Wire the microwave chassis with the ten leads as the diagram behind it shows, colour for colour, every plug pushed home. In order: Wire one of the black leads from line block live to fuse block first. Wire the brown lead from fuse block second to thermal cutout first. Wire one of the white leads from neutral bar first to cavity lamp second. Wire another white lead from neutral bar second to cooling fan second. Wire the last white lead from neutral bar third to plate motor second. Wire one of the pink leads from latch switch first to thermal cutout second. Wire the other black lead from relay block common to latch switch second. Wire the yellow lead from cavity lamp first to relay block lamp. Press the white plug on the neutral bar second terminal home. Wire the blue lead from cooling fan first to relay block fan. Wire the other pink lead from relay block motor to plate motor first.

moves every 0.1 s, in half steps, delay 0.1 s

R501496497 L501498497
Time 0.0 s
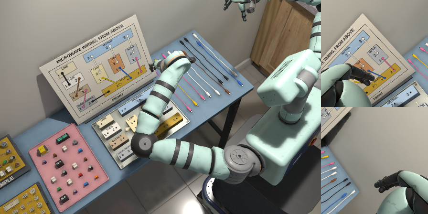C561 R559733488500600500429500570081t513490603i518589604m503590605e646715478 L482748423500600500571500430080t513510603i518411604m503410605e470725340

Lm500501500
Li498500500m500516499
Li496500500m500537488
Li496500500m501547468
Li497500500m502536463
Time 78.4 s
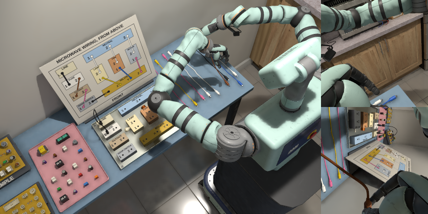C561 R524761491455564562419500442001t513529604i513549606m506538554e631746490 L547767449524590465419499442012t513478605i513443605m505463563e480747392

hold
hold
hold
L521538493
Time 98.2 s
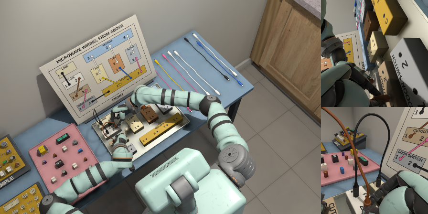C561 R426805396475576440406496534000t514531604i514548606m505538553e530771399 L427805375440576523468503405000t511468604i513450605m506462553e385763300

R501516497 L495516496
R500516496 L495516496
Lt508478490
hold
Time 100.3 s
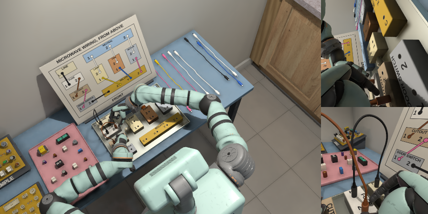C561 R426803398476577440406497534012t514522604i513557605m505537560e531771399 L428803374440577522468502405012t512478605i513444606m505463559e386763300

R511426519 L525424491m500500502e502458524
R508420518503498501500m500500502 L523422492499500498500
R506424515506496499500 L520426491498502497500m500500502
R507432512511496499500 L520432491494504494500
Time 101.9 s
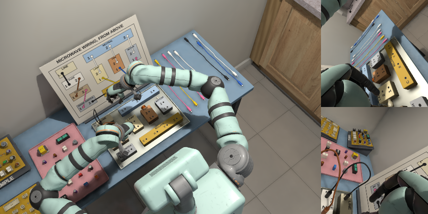C561 R432771407488599492401488499012t513522605i513556605m505537562e531746404 L446772368482598503442492419011t513478605i513444606m505463562e385745304

R506486499532484500500 L518490495484514477500
R505488497532484500500 L517490493484514477500
R505490497531486498500 L517490493483514478500
R505488497531486498500 L518490495483514478500
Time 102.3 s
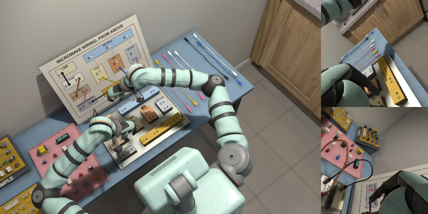C561 R433768408488598516402491485012t513522605i513556605m505537562e531743405 L450770367500600491432493427011t513478605i513444606m505463562e385747305

R505488497531484498500 L518490495482514476500
R506490499532484500500 L518492495482514476500
R506490499532486500500 L518492495483514478500
R506490499531486498500 L518492495484514479500
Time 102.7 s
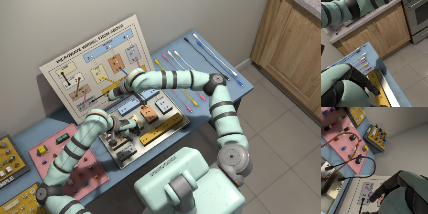C561 R434767409486591538404497472012t513522605i513556605m505537562e533742405 L454768366516596476423496436011t513478605i513444606m505463562e387750307

R504490500529486498500 L518492495484512479500
R503492498518490499500 L510494494490508487500
hold
hold
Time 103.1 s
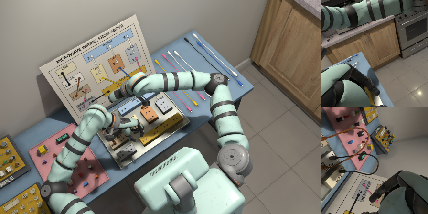C561 R434765410483584552407503464012t513522605i513556605m505537562e533741405 L457767365524591466418500442011t513478605i513444606m505463562e390752310

hold
R501498497
hold
R501500497
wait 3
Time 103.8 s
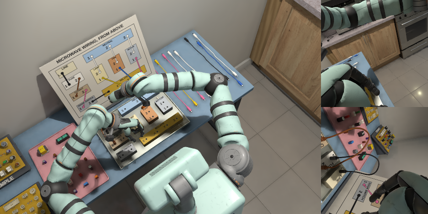C561 R434765410483584551407503464012t513522605i513556605m505537562e534741405 L457767365524591466418500442011t513478605i513444606m505463562e390752310

B500498500
B501491500
B502482500
B503473501
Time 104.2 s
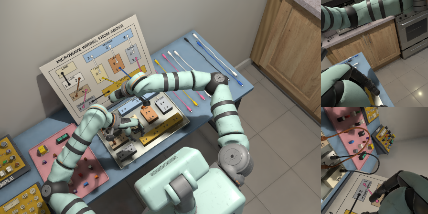C561 R435765411483584552407504464012t513522605i513556605m505537562e535741406 L458767366525591466418501442011t513478605i513444606m505463562e391752311

R510498506 B504464501
B506456500
B506449500
B507443501
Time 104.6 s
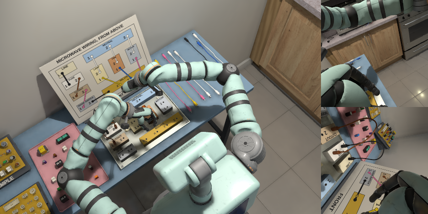C561 R449765423483584552407503464012t513522605i513556605m505537562e546741416 L472767378524591466418500442011t513478605i513444606m505463562e403752321

B507439501
B507436501
B508433501
L504496500 B508433501
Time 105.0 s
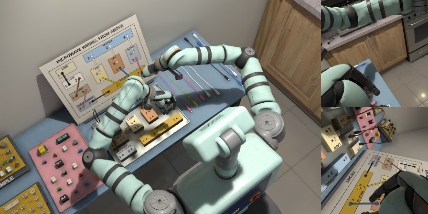C561 R469765441483584551407503463012t513522605i513556605m505537562e566741434 L492767396525591466419500442011t513478605i513444606m505463562e422752339

B508434501
B508437501
R498496497502500499500 B507440500
R497496495 B506445500
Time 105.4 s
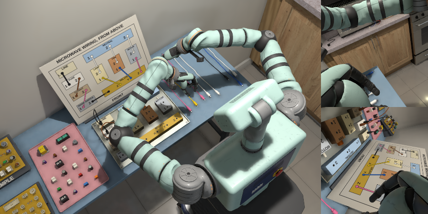C561 R491765461482584551407503463012t513522605i513556605m505537562e587741455 L514767416524591466419500442011t513478605i513444606m505463562e444752358

B506452501
B505460501
L494498494 B504467500
B503476500
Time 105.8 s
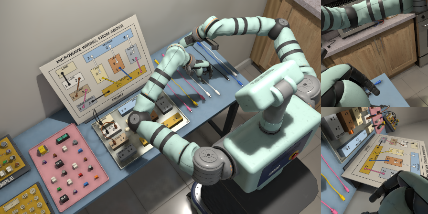C561 R506765475483584552407503463012t513522605i513556605m505537562e603741469 L529767430524591466419500442011t513478605i513444606m505463562e460752373

B501486500
hold
hold
hold
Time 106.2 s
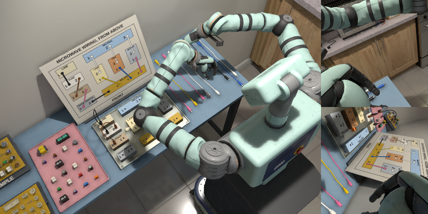C561 R509765478483584552407504463012t513522605i513556605m505537562e608741474 L533767433524591466419500442011t513478605i513444606m505463562e465752377

hold
hold
hold
hold
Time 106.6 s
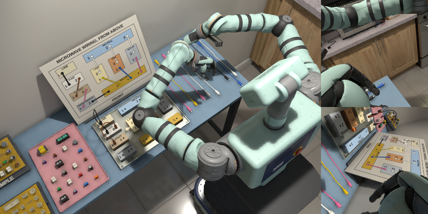C561 R509765478483584552407504463012t513522605i513556605m505537562e608741474 L532767433525591466419500442011t513478605i513444606m505463562e466752378

hold
R497502499 L499502498
R486534515506494503500 L500530504
R475566533511488507500 L501562511
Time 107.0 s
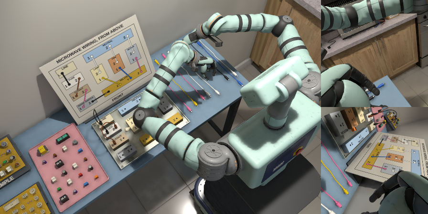C561 R508767479482583552407504462012t513522605i513556605m505537562e608741474 L532768433525591466419500442011t513478605i513444606m505463562e466752378

R470580540513488511500 L500574516
R470582540513488511500 L500574516
R469582538513486511500 L499574514
R469580538515486510500 L501572513
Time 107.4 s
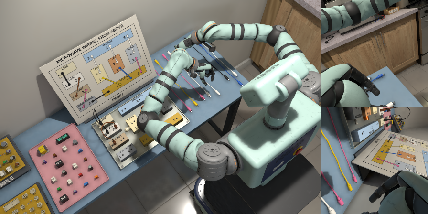C561 R501785488471577557411501454011t513522605i513556605m505537562e606754473 L532785437525591466419500442011t513478605i513444606m505463562e468762378

R471578537515488510500 L500570512
R472576536513488511500 L501570511
R477568532512490509500 L502564508
R479560528511492507500 L501556506
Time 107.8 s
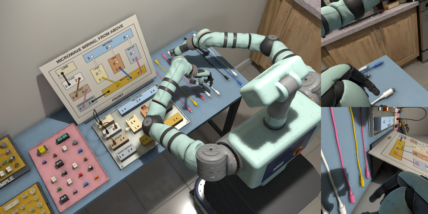C561 R494802497461569561416500445011t513522605i513556605m505537562e602766469 L532802440525590466419500442011t513478605i513444606m505463562e472771377

R482552524507494505500 L502548503
R486544520506496503500 L503542501
R489534513504498502500 L504536495
R493524508 L503528494
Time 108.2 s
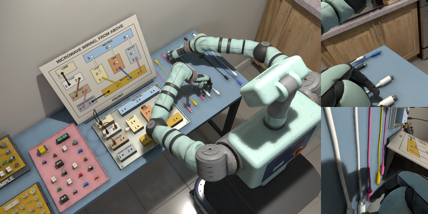C561 R490814502456565562419500442011t513522605i513556605m505537562e595772465 L533813441525591466419500442011t513478605i513444606m505463562e475778377

R498510504 L502514495
L502502496500500500500
L502500499
Rt501500499
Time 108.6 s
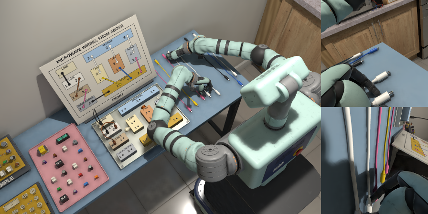C561 R489816503455564562419500442011t512522605i513556605m505537562e592774463 L533816441525591466419500442011t513477605i513444606m505463562e476780376

hold
R504500500 Lt499500500
R506500499t501503500i500497500
R506500499i500495500
Rt501503501i501494500
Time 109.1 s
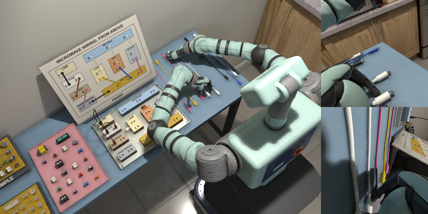C561 R489816503455564562419500442011t512523604i512557606m505537562e593774463 L533816441525591466419500442011t513478605i513444606m505463562e476780376

Rt501504500i501493499
Rt500505500i501492499 Lt498500500
Rt501505500i501492500 Li500500499
Rt501505500
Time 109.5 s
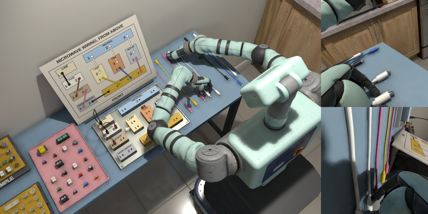C561 R489816503455564562419500442005t512527605i513553606m505537563e593774463 L533816441525591466419500442011t513478605i513444606m505463562e476780376

Rt500505500i501492499
Rt501505498i502491497m500500499
Rt501510496i502485494m500500497 Li500500501
Rt502515494i504481492
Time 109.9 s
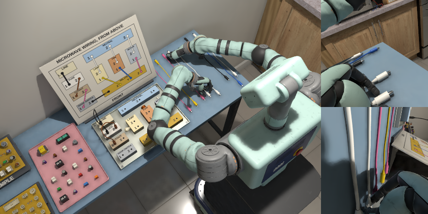C561 R489816503455564562419500442001t512530605i513550607m505537562e593774463 L533816441525591466419500442011t513477605i513444605m505463562e476780376

Rm500500497
Ri502482493m500500497 Lt497500500
hold
Rt505515495m500500497 Lt498501500
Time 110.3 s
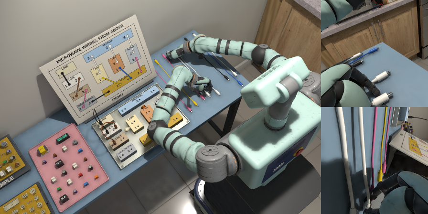C561 R489814503455564562419499442000t510530604i519546606m505537559e593773463 L533816441525591466419500442010t513477604i513444606m505463562e476780376

R503502501
R502482496
R503456494t503516494i503482492m500500498 L501496497
R507430487t501512496i502486495m500500498 Li499499500
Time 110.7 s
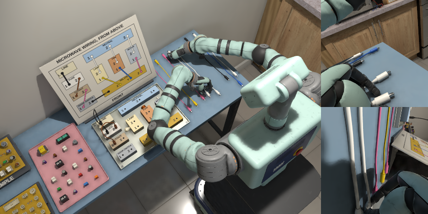C561 R490815503455564562419500442001t511529604i514547606m505537556e594773464 L533816441525591466419500442011t514478605i513444606m505463562e476780376

R512416480t500508498i500491497m500500498 L502492496t497500500
R516408472t502509497i500490496m500501498 L502492495500502500500
R519404469t502511497i502487495 L500492496t501500500
R521404465500500500500t502513496i502486494
